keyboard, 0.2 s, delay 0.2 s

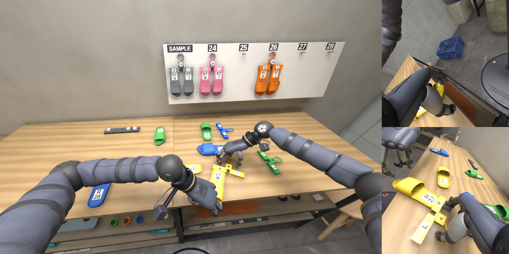R 180 524 349, -7 96 -26, -97 -1 23, 61, tips 15 9 124, 24 85 126, 7 85 125, -10 40 66, -21 39 60. L 44 508 166, 4 99 10, -94 0 35, 61, tips 15 -9 124, 24 -85 125, 6 -85 125, -10 -40 66, -22 -40 59. Base. Head -1 40. Camera 541, 0 64 77, 100 0 0

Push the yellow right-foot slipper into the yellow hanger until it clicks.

L> d3 f3 w9 x1
